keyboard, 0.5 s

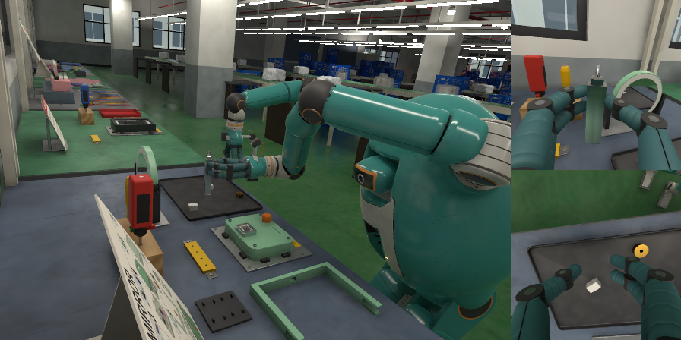R -51 398 1206, -1 100 1, 44 1 -90, 37, tips 0 -28 145, 12 27 147, -12 27 146. L -90 295 889, -96 0 -27, -27 0 96, 18, tips 0 18 144, 12 -17 146, -12 -17 146. Base. Camera 483, 3 31 95, 100 -9 0

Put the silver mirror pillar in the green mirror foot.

L> x15 middle 0 1 0 B -103 -48 12.6
